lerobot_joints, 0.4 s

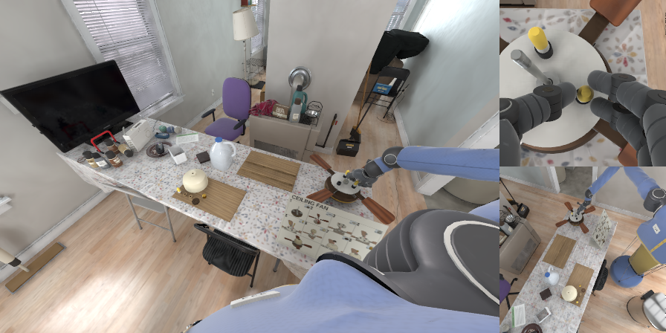R joints 85 100 -120 107 -38 -35 -131, 468 -873 915, 29 -42 -86, -79 -61 3, 12, tips 0 -18 175, 15 14 177, -15 19 177. Torso joints 882. Base. Head -23 46. Camera 127 -44 1699, 64 -27 -72, -39 -92 -1
{"j1.pos": 85.1, "j2.pos": 99.7, "j3.pos": -119.7, "j4.pos": 106.6, "j5.pos": -37.7, "j6.pos": -34.7, "j7.pos": -131.2, "grip.pos": 8, "thumb_x.pos": 0.0, "thumb_y.pos": -17.9, "thumb_z.pos": 175.0, "index_x.pos": 15.2, "index_y.pos": 14.1, "index_z.pos": 177.1, "middle_x.pos": -15.2, "middle_y.pos": 19.2, "middle_z.pos": 177.4, "t1.pos": 882.0, "forward.pos": 0.0, "left.pos": 0.0, "turn_left.pos": 0.0, "pan.pos": -22.9, "tilt.pos": 45.8}

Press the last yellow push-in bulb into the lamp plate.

{"j1.pos": 84.2, "j2.pos": 99.3, "j3.pos": -115.3, "j4.pos": 113.9, "j5.pos": -43.5, "j6.pos": -38.4, "j7.pos": -126.3, "grip.pos": 17, "thumb_x.pos": 0.0, "thumb_y.pos": -25.7, "thumb_z.pos": 176.0, "index_x.pos": 15.2, "index_y.pos": 24.1, "index_z.pos": 178.1, "middle_x.pos": -15.2, "middle_y.pos": 23.7, "middle_z.pos": 178.3, "t1.pos": 882.0, "forward.pos": 0.0, "left.pos": 0.0, "turn_left.pos": 0.0, "pan.pos": -22.8, "tilt.pos": 45.8}
